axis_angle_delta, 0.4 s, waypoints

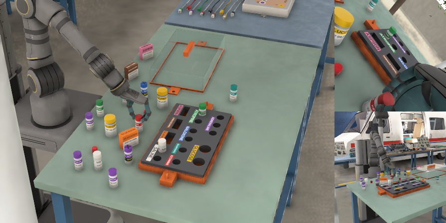R 401 -11 56, 0 0 -100, 99 17 0, 17, tips 13 24 104, 18 54 105, 3 53 105. Camera 1003 -1361 1120, -29 77 -58, 94 34 -1

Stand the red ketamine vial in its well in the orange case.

position: 0.0 0.0 0.9; rotation: 0.87 -0.47 -0.14 0.5; gripper: 0.2; thumb: 0.1 1.2 -0.4; index: -0.1 -0.7 -0.3; middle: 0.0 -0.7 -0.2
